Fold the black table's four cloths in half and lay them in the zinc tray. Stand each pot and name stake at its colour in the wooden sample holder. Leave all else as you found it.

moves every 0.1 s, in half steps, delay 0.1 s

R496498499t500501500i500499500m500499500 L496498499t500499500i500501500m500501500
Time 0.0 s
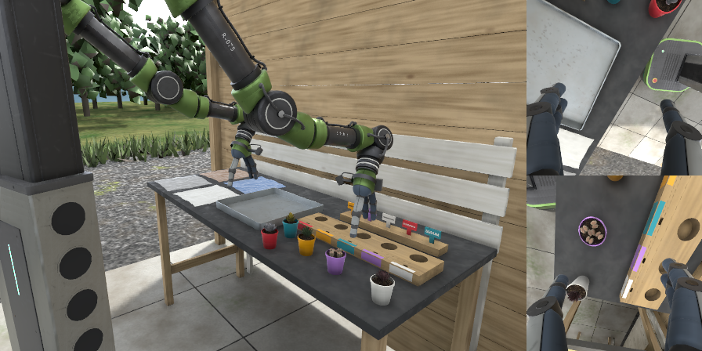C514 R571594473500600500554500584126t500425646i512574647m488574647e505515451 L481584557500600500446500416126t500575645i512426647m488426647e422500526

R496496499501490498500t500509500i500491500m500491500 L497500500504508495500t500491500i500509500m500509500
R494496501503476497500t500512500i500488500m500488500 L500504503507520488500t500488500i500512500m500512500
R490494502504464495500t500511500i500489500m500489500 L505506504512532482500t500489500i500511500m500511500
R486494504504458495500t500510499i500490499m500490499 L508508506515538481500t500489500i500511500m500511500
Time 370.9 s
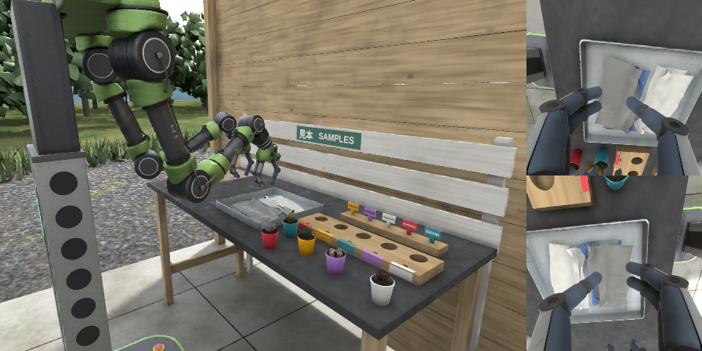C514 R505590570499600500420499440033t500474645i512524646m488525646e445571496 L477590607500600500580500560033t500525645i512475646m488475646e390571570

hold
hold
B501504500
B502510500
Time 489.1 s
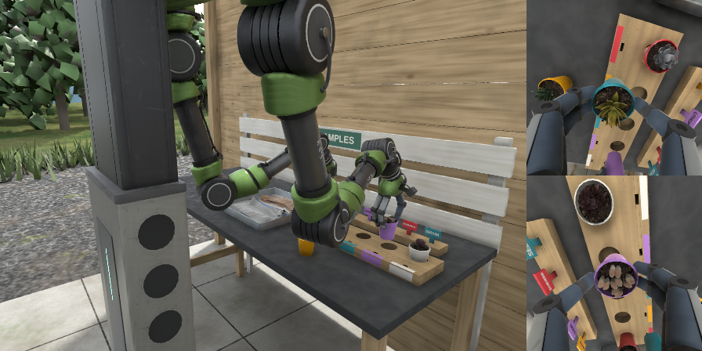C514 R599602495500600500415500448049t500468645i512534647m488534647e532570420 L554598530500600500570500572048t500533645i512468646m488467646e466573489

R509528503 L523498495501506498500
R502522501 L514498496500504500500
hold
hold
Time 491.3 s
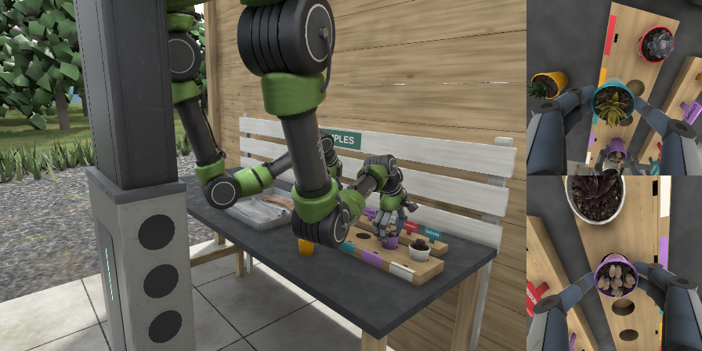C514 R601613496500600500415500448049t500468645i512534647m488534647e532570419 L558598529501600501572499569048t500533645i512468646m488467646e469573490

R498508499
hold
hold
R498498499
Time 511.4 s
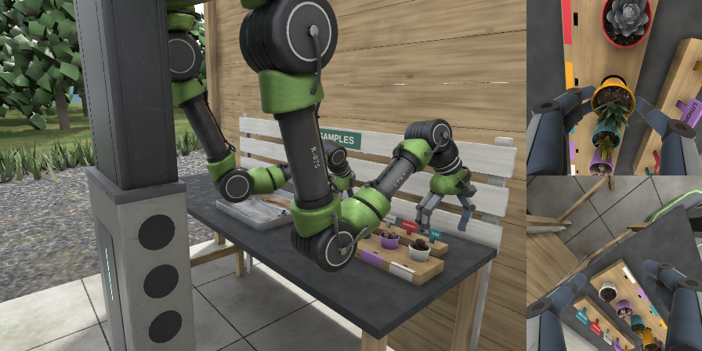C514 R612584444500600500401500486079t500451645i512548646m488547647e531573404 L571609536500600500577500564048t500533645i512467646m488467647e478569494

L498512499
L498512499
L498510499
L496510499
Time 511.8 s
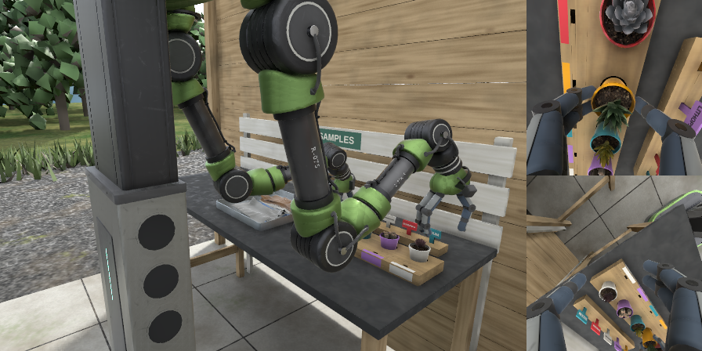C514 R612584444500600500401500486079t500451645i512548646m488547647e531573404 L571612536500600500577500564048t500533645i512467646m488467647e478569494

L496510499
L498512499
L498512499
L498510499
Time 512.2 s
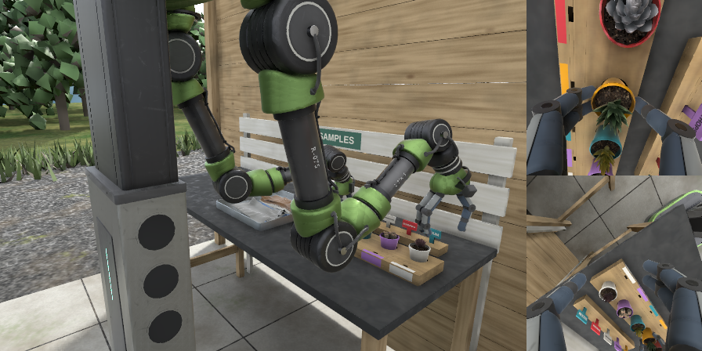C514 R612584444500600500401500486079t500451645i512548646m488547647e531573404 L571614536500600500577500564048t500533645i512467646m488467647e477569493

L498506499
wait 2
Lt500495499i500504500m500504500
Lt500498500i500501500m500501500
Lt500501500i500499500m500499500
Lt500502500i500498500m500498500
Lt500504500i500497500m500497500
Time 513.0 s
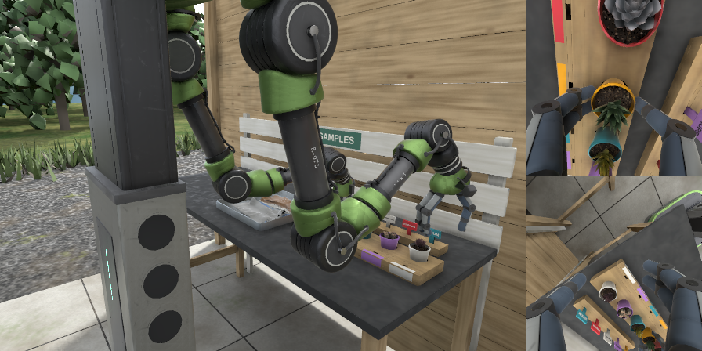C514 R612584444500600500401500486079t500451645i512548646m488547647e531573404 L571615536500600500577500564050t500534645i512467647m488466647e477569493

L498500499t500504500i500495500m500496500
Lt500512500i500488500m500488500
Lt500511500i500489500
Lt500509500
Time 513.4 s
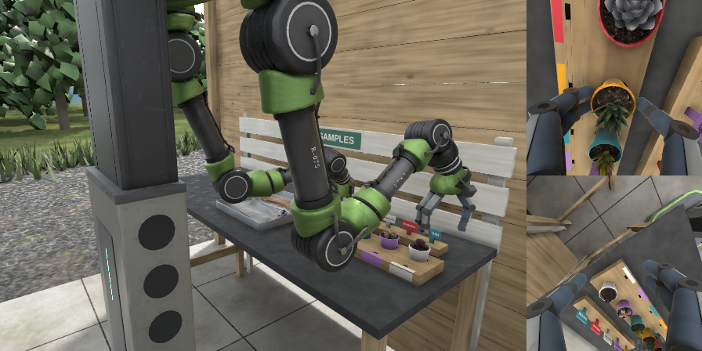C514 R612584444500600500401500486079t500451645i512548646m488547647e531573404 L571615536500600500577500564061t500539646i512461647m488461647e477570493

hold
hold
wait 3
L498486499
L498472499
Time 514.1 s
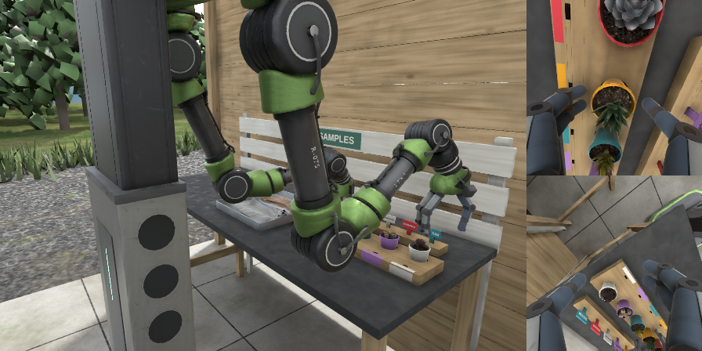C514 R612584444500600500401500486079t500451645i512548646m488547647e531573404 L571615536500600500577500564077t500548646i512454647m488454647e477570493

L498458499500502500500
L498452499
L498448499
L497444501
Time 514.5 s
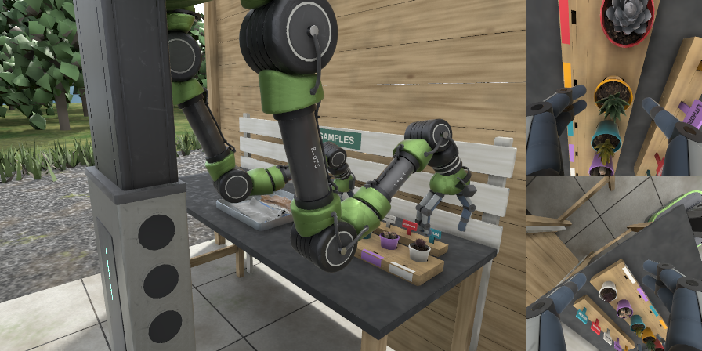C514 R612584444500600500401500486079t500451645i512548646m488547647e531573404 L571610536500600500577500564077t500548646i512454647m488454647e478569494

L499442502
L501440504
L507444515
L516450529t500496500i500504500m500504500
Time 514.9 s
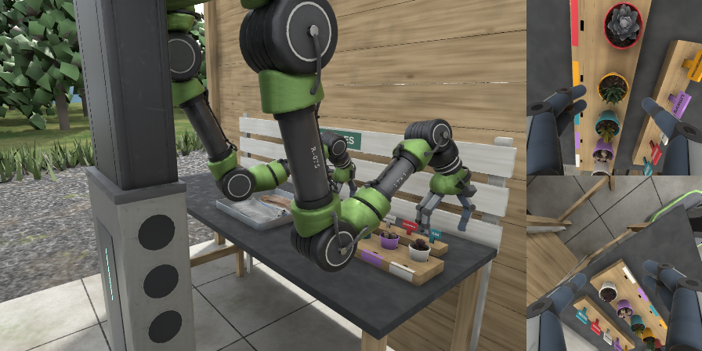C514 R612584444500600500401500486079t500451645i512548646m488547647e531573404 L571600536500600500577500564077t500548646i512454647m488454647e480568495

L522460541t500488500i500512500m500512500
L526468549t500488500i500512500m500512500
L528482554t500488500i500512500m500512500
L531492557t500488500i500512500m500512500
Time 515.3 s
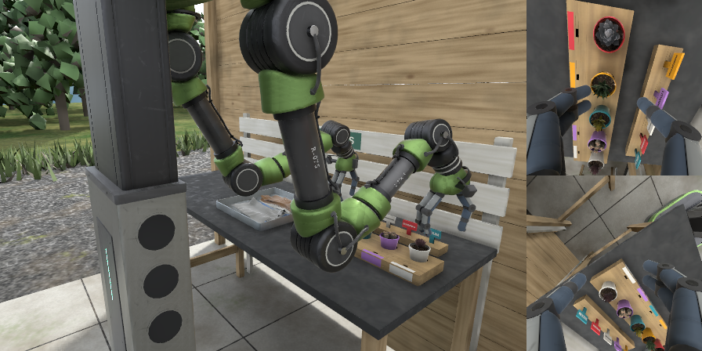C514 R612584444500600500401500486079t500451645i512548646m488547647e531573404 L575593542500600500577500564059t500539646i512462647m488462647e486565498

L532500560501502498500t500488500i500512500m500512500
L532502560t500496499i500503499m500503499
L531504559t500497500i500502500m500503500
L529504557t500498500i500501500m500502500
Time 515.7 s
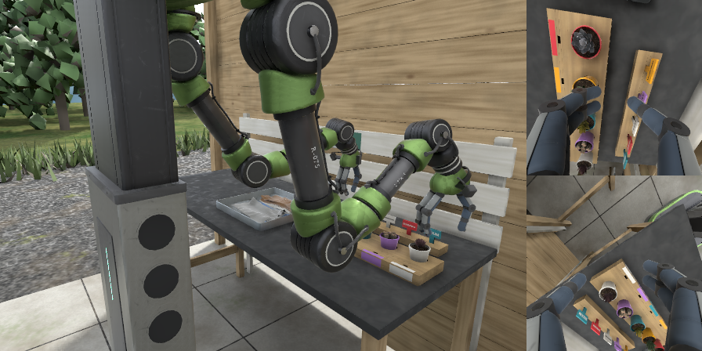C514 R612584444500600500401500486079t500451645i512548646m488547647e531573404 L581593552500600500578500563035t500527645i512474646m488474647e492560504

L529512552t500494499i500505500m500505500
L526520549t500499500i500501500m500501500
L523528544500502500500t500496499i500503499m500503499
L520530541t500501500i500501500m500501500
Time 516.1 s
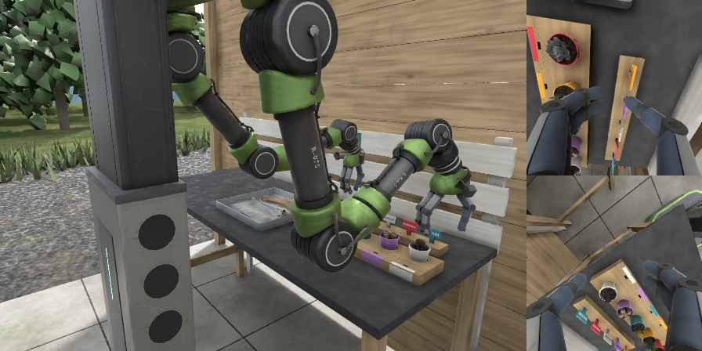C514 R612584444500600500401500486079t500451645i512548646m488547647e531573404 L586595561500600500578500563029t500523645i512476646m488477646e497555509

L516532533501502498500
L511534525m500499501
L506538515
L503536510
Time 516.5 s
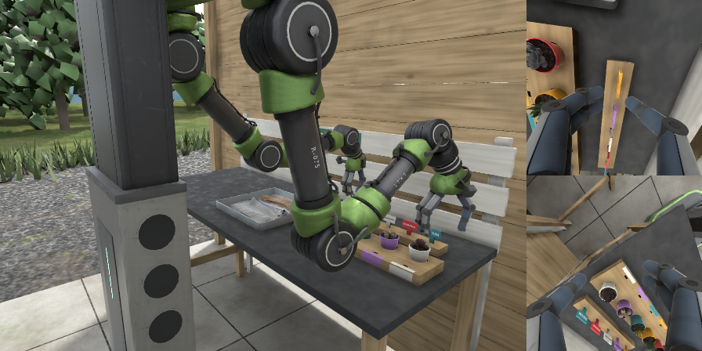C514 R612584444500600500401500486079t500451645i512548646m488547647e531573404 L589600567500600500578500562029t500524645i512477646m488477647e500551513

L501524504t500500501
L499512502
hold
hold
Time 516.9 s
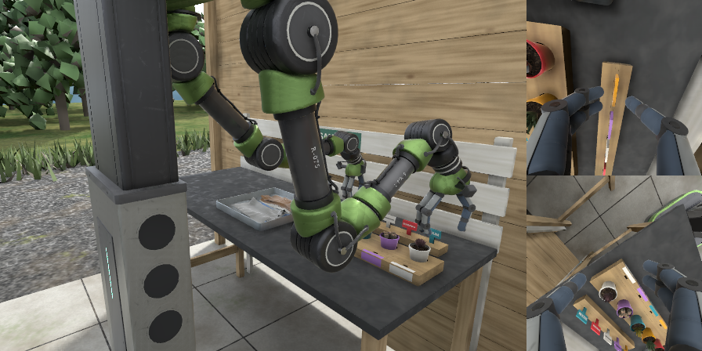C514 R612584444500600500401500486079t500451645i512548646m488547647e531573404 L590605569500600500578500562030t500524646i512477646m488477647e501550514

hold
L497504501
L499508502500502500500
L499514504
L499516502
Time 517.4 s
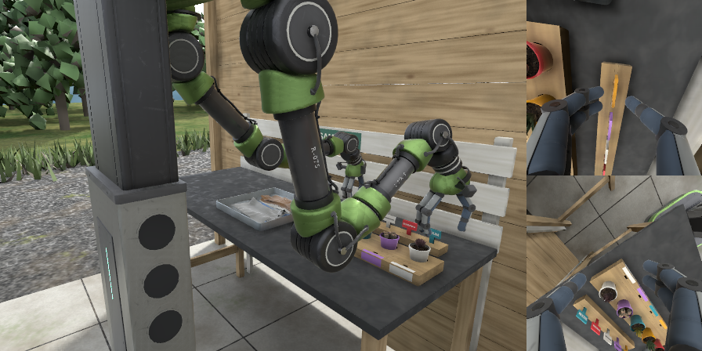C514 R612584444500600500401500486079t500451645i512548646m488547647e531573404 L590606569500600500579500562030t500524646i512477646m488477647e501550514

L499518502
L500520500
L498520499
L498520499500502500500
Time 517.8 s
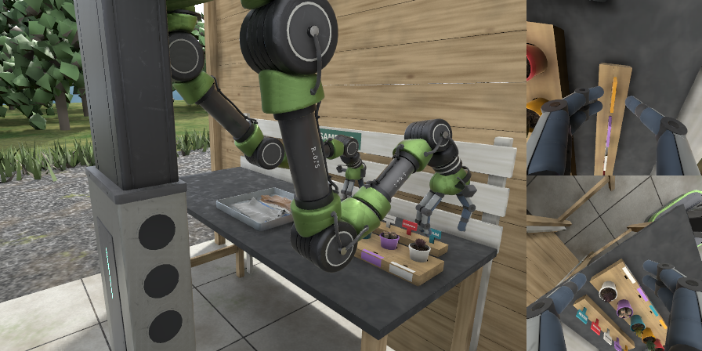C514 R612584444500600500401500486079t500451645i512548646m488547647e531573404 L590610569500600500579500561030t500524646i512477646m488477647e502549515

L496518499
L498514499
L498510499
hold
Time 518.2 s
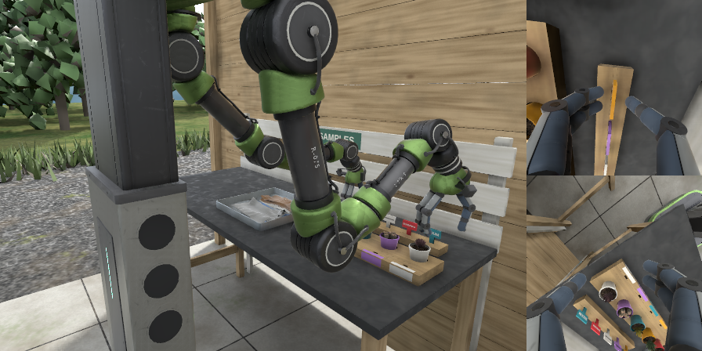C514 R612584444500600500401500486079t500451645i512548646m488547647e531573404 L590613569500600500580500561030t500524646i512477646m488477647e502549515

hold
hold
Lt500495500i500503501m500505500
Lt500494500i500504501m500506500
Lt500494500i500505500m500506500
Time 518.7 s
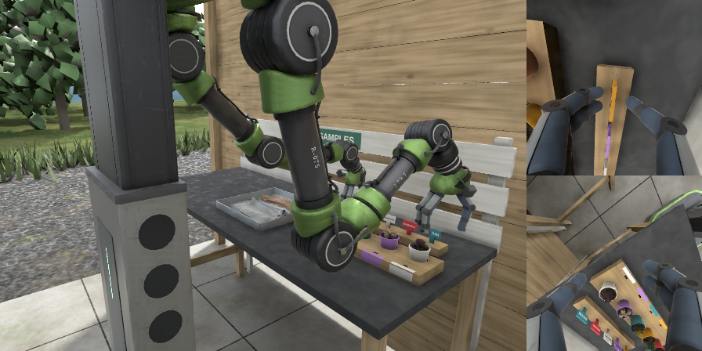C514 R612584444500600500401500486079t500451645i512548646m488547647e531573404 L590614570500600500580500561028t500523646i512478647m488477647e502549515

Lt500494500i500506500m500506500
Lt500494500i500506500m500506500
Lt500494500i500506500m500506500
Lt500494500i500506500m500506500
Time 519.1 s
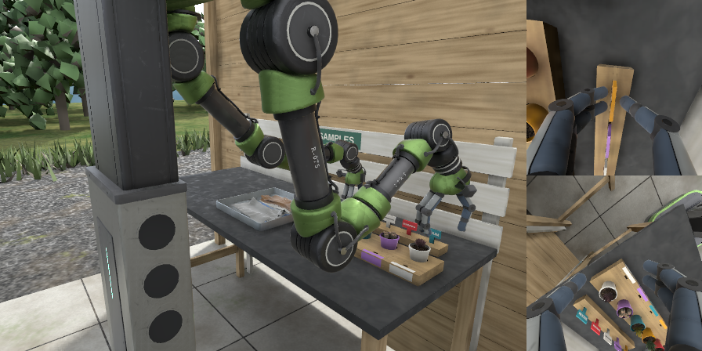C514 R612584444500600500401500486079t500451645i512548646m488547647e531573404 L590614569500600500580500561014t500515646i512484647m488485647e502549515

Lt500494500i500506500m500506500
Lt500494500i500506500m500506500
Lt500499499i500506499m500506499
Lt500496498i500504498m500504498
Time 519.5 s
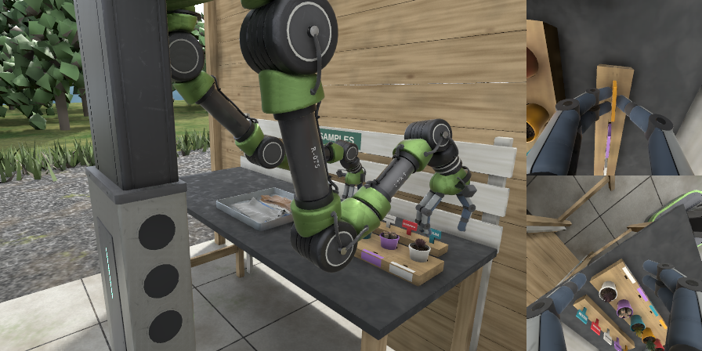C514 R612584444500600500401500486079t500451645i512548646m488547647e531573404 L590614569500600500580500561002t500509646i512490648m488490648e502549515

Lt500491495i500506496m500507496
Lt500485493i500508496m500509495
Li500509496
Lm500510496
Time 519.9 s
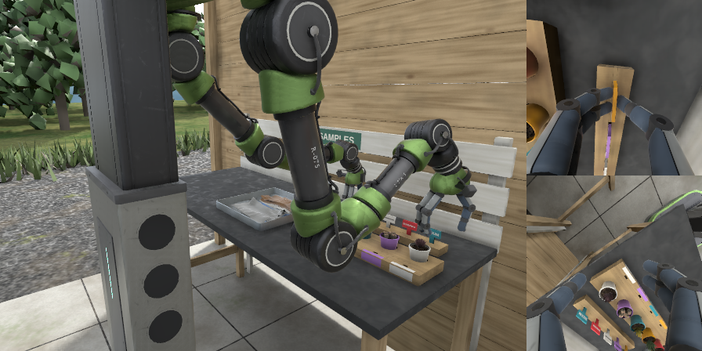C514 R612584444500600500401500486079t500451645i512548646m488547647e531573404 L590614569500600500580500561000t500509645i512491646m488492647e502549515

hold
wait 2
L498492499
L498488499
L498482499
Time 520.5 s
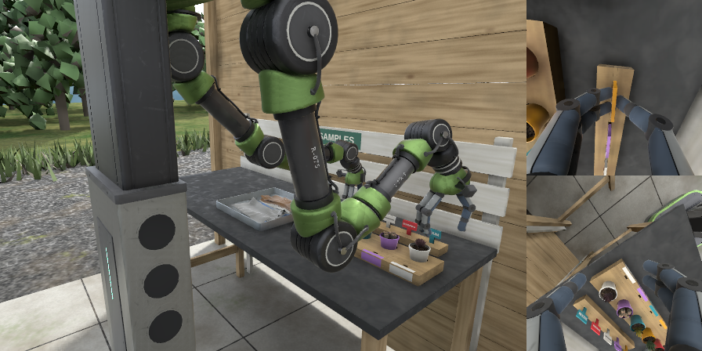C514 R612584444500600500401500486079t500451645i512548646m488547647e531573404 L590614569500600500580500561000t500508645i512491646m488491647e502549515

L496480499
L498476499
L498474499
L498468499
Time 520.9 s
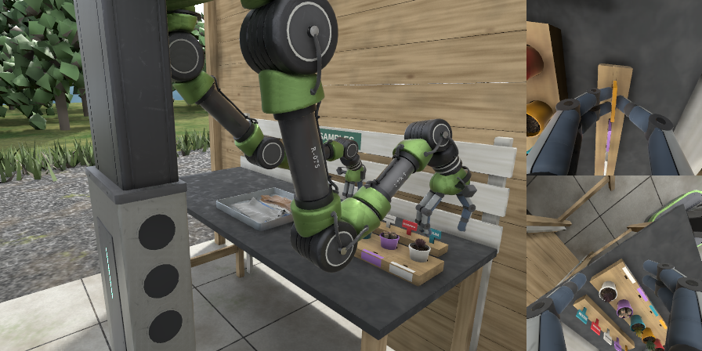C514 R612584444500600500401500486079t500451645i512548646m488547647e531573404 L590611569500600500580500561000t500508645i512491646m488491647e502549515

L496468499
L496476499
L496486499
hold
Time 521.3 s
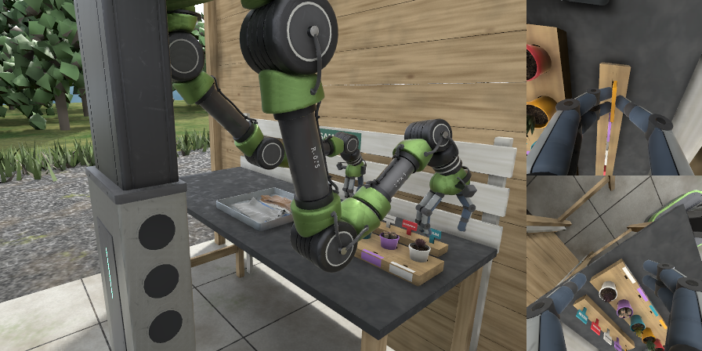C514 R612584444500600500401500486079t500451645i512548646m488547647e531573404 L590606569500600500580500561000t500508645i512491646m488491647e501550515

hold
hold
L499486497
L497474497500498500500
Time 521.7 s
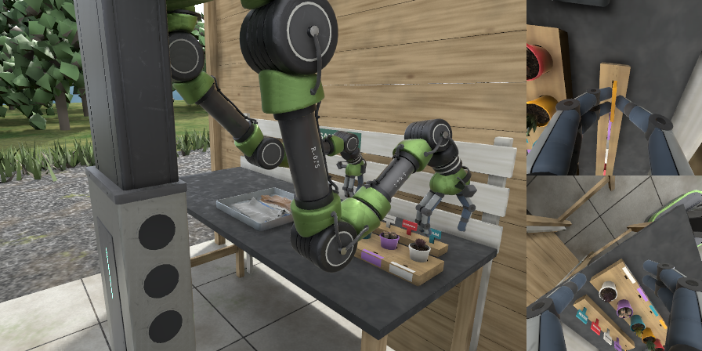C514 R612584444500600500401500486079t500451645i512548646m488547647e531573404 L590605570500600500580500561000t500508645i512491646m488491647e501550515

L496462494500496500500
L494458494
L489456488500496500500
L484456484
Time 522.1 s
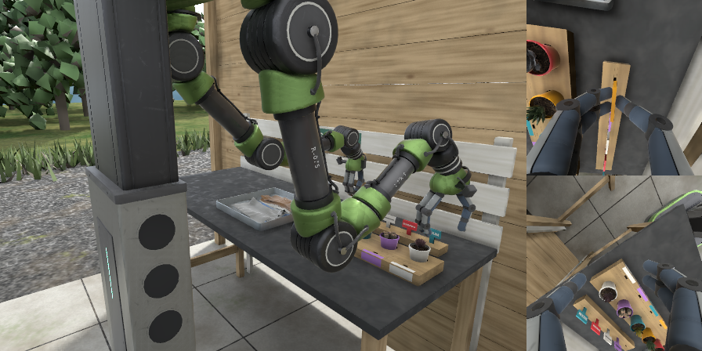C514 R612584444500600500401500486079t500451645i512548646m488547647e531573404 L590599569500600500578500562000t500508645i512491646m488491647e501550514

L478456478
L476456477500498500500
L473458474
L470460471
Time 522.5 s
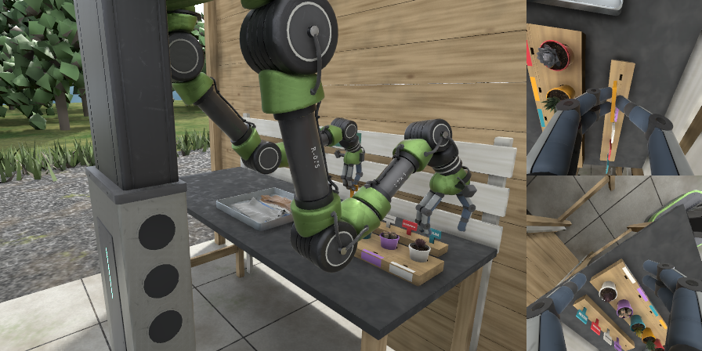C514 R612584444500600500401500486079t500451645i512548646m488547647e531573404 L587592565500600500578500563000t500508645i512491646m488491647e499553512

L463466466
L458474462499498502500t500488495i500510496m500511495
L455480459
L454482457
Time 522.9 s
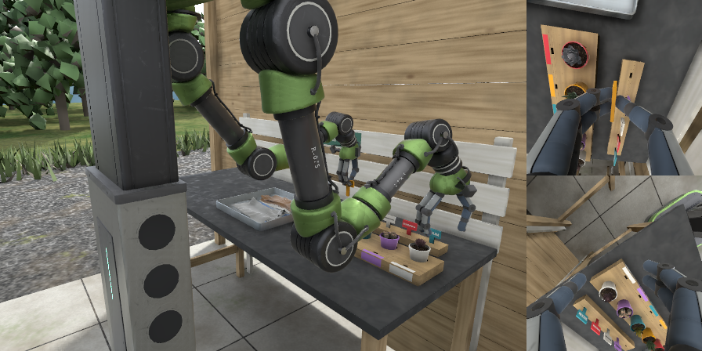C514 R612584444500600500401500486079t500451645i512548646m488547647e531573404 L581587560500600500577500564000t500508645i512491647m488491647e495557509

L452486454
L450486453500500500500
L450492453
L451496452
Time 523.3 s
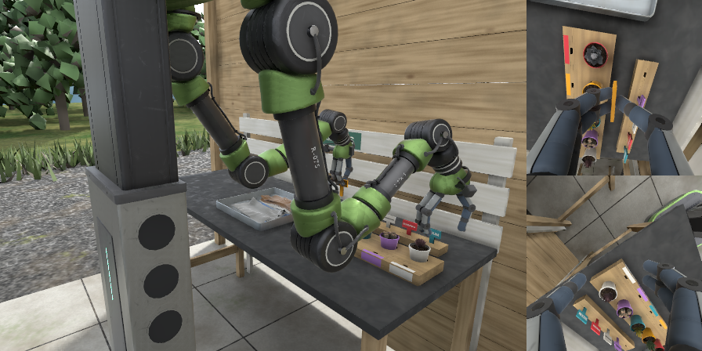C514 R612584444500600500401500486079t500451645i512548646m488547647e531573404 L573585552500600500577500564000t500508645i512491647m488491647e489562504

L451498452
L454498450
L455502451
L460506450
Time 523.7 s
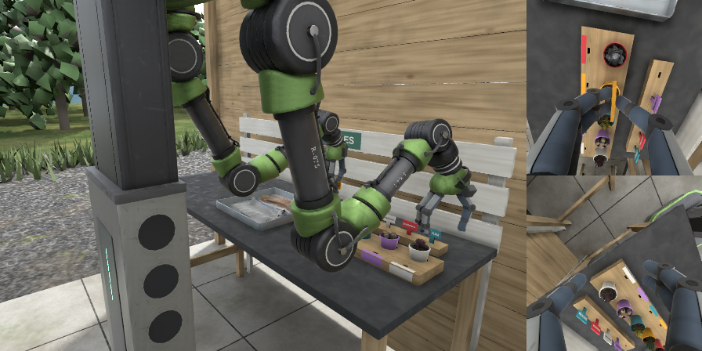C514 R612584444500600500401500486079t500451645i512548646m488547647e531573404 L565584544500600500577500564000t500508645i512491647m488491647e482566499

L464514450499502502500
L471520448
L477526450500504500500
L479528451500504500500
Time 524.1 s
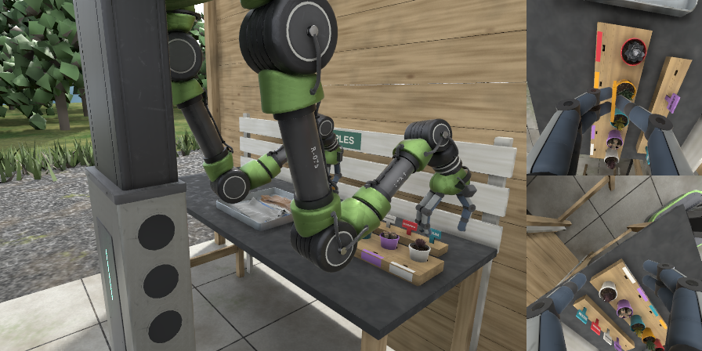C514 R612584444500600500401500486079t500451645i512548646m488547647e531573404 L559587535500600500577500563000t500508645i512491647m488491647e476570494

L483532456500504500500
L488534462500504500500
L491540470
L496544475500504500500
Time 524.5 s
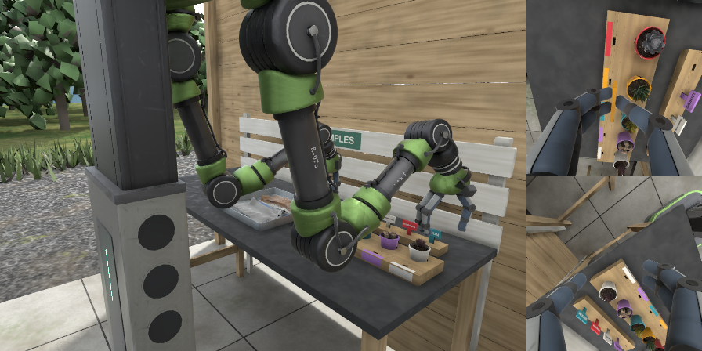C514 R612584444500600500401500486079t500451645i512548646m488547647e531573404 L557593528500600500579500561000t500508645i512491647m488491647e470572490

L496544482
L498542487
L499538491
L499536496
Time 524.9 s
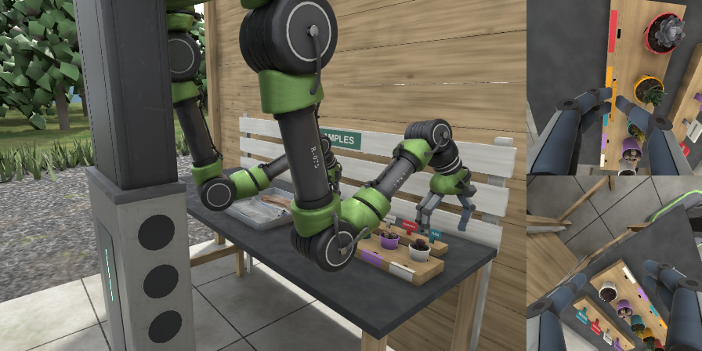C514 R612584444500600500401500486079t500451645i512548646m488547647e531573404 L557600525500600500580500560000t500508645i512491647m488491647e466573488

L499524497
hold
hold
hold
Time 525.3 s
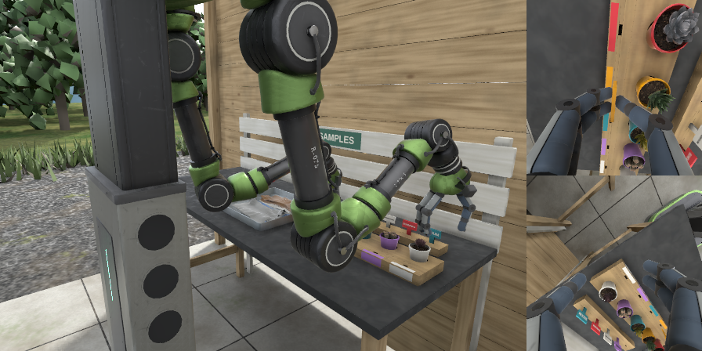C514 R612584444500600500401500486079t500451645i512548646m488547647e531573404 L557604525500600500580500560000t500508645i512491647m488491647e465574488

L497502501498502499500
L497506501497502501500
L497510501497504503500
L499512502497504503500
L499512502497504503500
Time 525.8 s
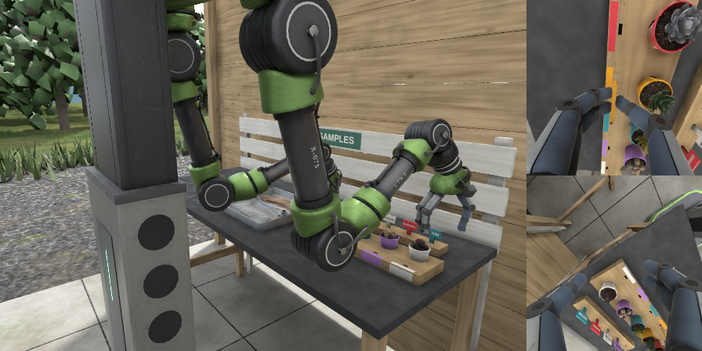C514 R612584444500600500401500486079t500451645i512548646m488547647e531573404 L557605525499600499581502559000t500508645i512491647m488491647e465574488

L500510500497504501500
hold
L498502499
hold
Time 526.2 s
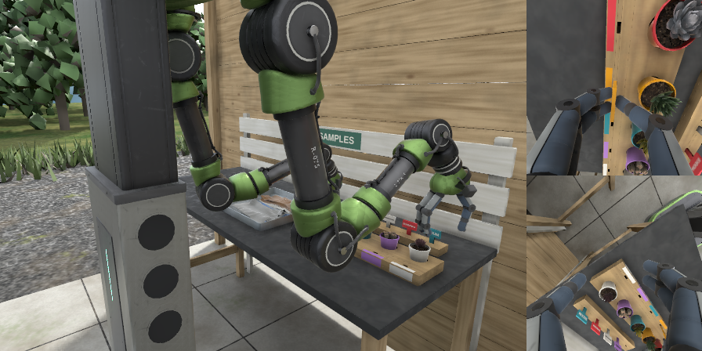C514 R612584444500600500401500486079t500451645i512548646m488547647e531573404 L557607525498600498582503557000t500508645i512491647m488491647e465574488

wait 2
L498500499
L498502499
L498504499
L498506499
L498506499
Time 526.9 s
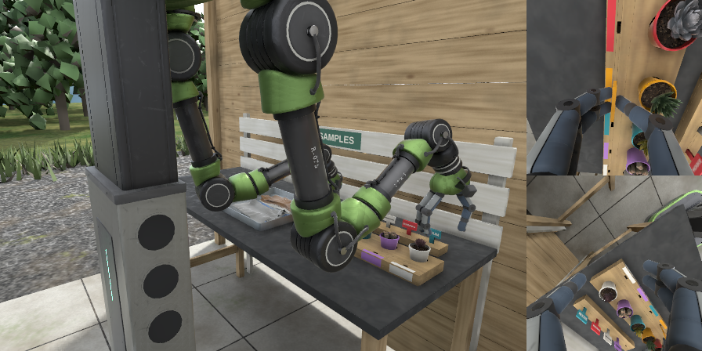C514 R612584444500600500401500486079t500451645i512548646m488547647e531573404 L557608525498600498582503557000t500508645i512491647m488491647e465574488

L498506499
L498506499
L498508499
L498508499
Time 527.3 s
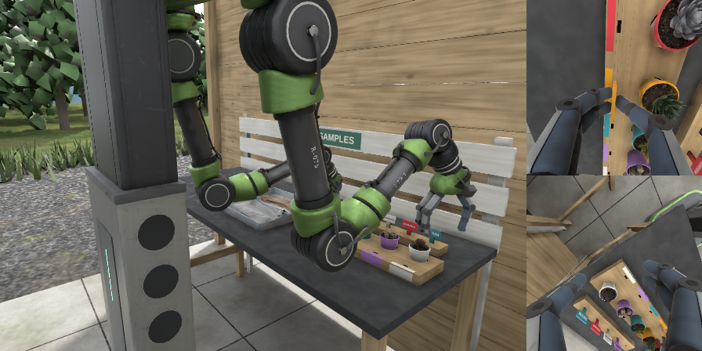C514 R612584444500600500401500486079t500451645i512548646m488547647e531573404 L557609525498600498582503557000t500508645i512491647m488491647e465574488

L498508499
L498508499
L498508499
L498508499
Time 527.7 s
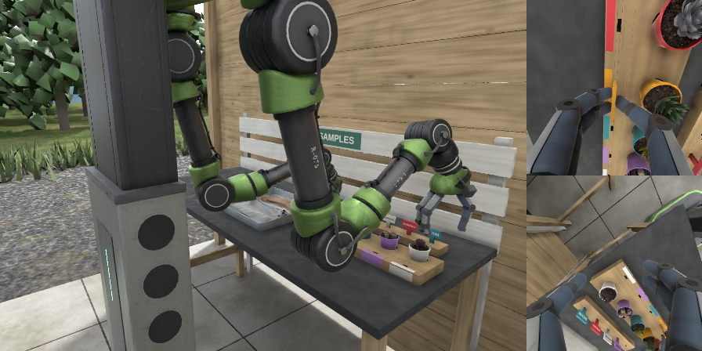C514 R612584444500600500401500486079t500451645i512548646m488547647e531573404 L557611525498600498582503557000t500508645i512491647m488491647e464574488

L498508499
L498508499
L498508499
L498508499
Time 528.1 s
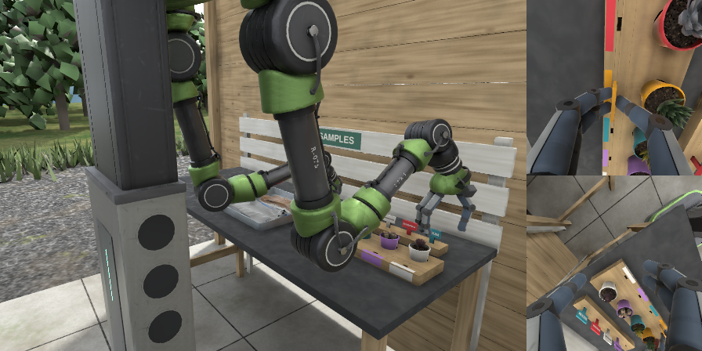C514 R612584444500600500401500486079t500451645i512548646m488547647e531573404 L557612525498600498582503557000t500508645i512491647m488491647e464574488

L498508499
L498506499
hold
L498498499
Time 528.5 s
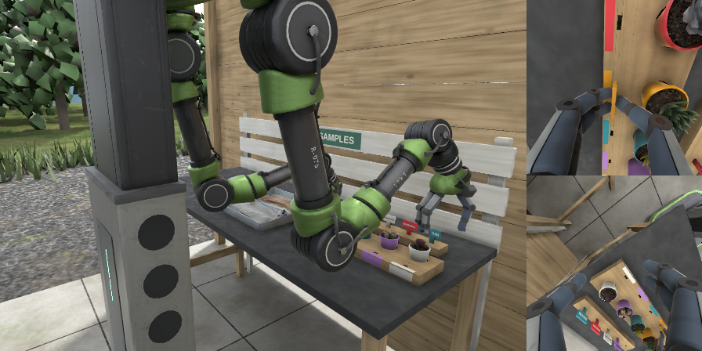C514 R612584444500600500401500486079t500451645i512548646m488547647e531573404 L557614525498600498582503557000t500508645i512491647m488491647e464574488

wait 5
Lt500490496i500508497m500510496
Lt500496498i500504498m500504498
Lt500501500i500499500m500499500
Lt500502500i500498500m500498500
Lt500503500i500497500m500497500
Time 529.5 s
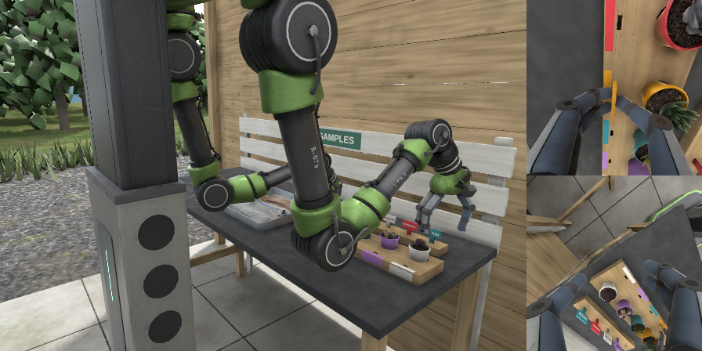C514 R612584444500600500401500486079t500451645i512548646m488547647e531573404 L557614525498600498582503557002t500510646i512490647m488490647e464574488

Lt500504500i500496500m500496500
Lt500506500i500496500m500496500
Lt500504500
Li500499500
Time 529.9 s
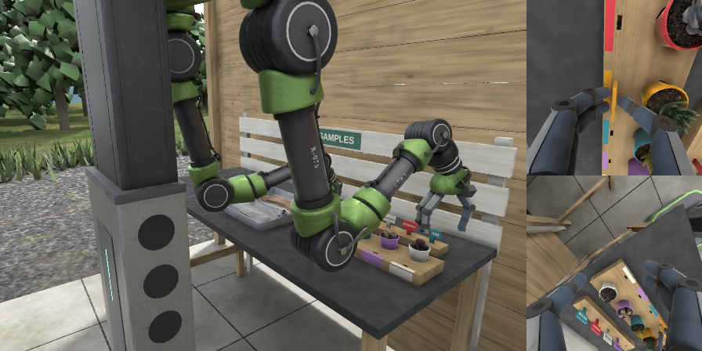C514 R612584444500600500401500486079t500451645i512548646m488547647e531573404 L557614525498600498582503557011t500515646i512486647m488486647e464574488

Lt500501500
hold
L496496499
L494490498
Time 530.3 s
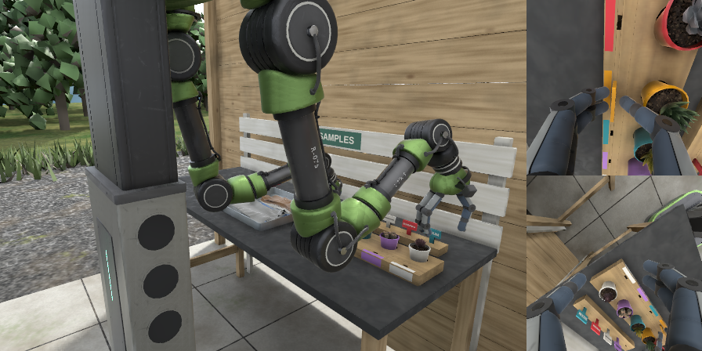C514 R612584444500600500401500486079t500451645i512548646m488547647e531573404 L557614525498600498582503557013t500516645i512485647m488485647e464574488

L494480498
L494472498
L495464496
L495460496
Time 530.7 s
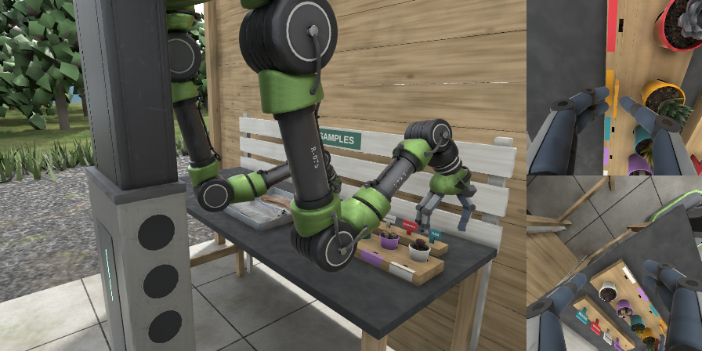C514 R612584444500600500401500486079t500451645i512548646m488547647e531573404 L556610525498600498582503557014t500516646i512485647m488485647e464574488

L497468497499500502500
hold
hold
hold
